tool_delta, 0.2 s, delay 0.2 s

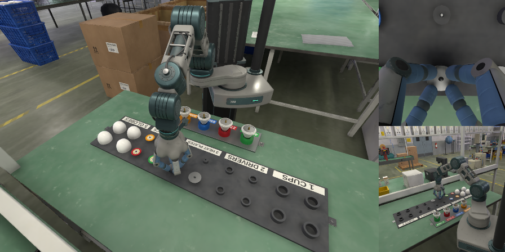R -73 544 408, 0 100 0, 29 0 -96, 24, tips 0 -22 156, 21 0 156, 0 21 156, -22 0 156. Base. Camera 575, -2 66 75, 100 3 0

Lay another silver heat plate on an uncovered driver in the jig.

R500500494500500500485t500506497i489500494m500489494r511500495 B500500500
